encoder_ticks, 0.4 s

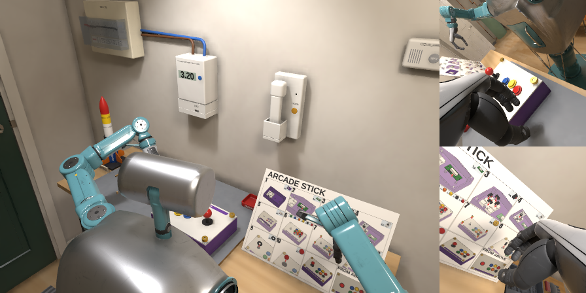R joints 152 80 -98 132 86 -97 64, 443 -344 203, 1 0 -100, 96 -26 0, 25, tips 15 27 124, 24 67 126, 6 67 125. L joints 118 76 -82 92 131 -102 -75, 442 382 148, 0 0 -100, 20 98 0, 37, tips 16 -20 125, 24 -73 126, 6 -73 125. Torso joints 152. Base. Camera -229 -458 842, 70 54 -46, 61 -79 -1
3775,2956,931,3548,3028,947,2774,25,15,27,124,24,67,126,6,67,125,3389,2915,1112,3092,3540,886,1199,37,16,-20,125,24,-73,126,6,-73,125,152,0,0,2048

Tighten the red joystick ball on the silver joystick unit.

3775,2956,931,3548,3028,947,2775,25,15,27,124,24,67,126,6,67,126,3383,2925,1112,3083,3535,885,1188,37,16,-20,125,24,-73,126,6,-73,125,152,0,0,2048
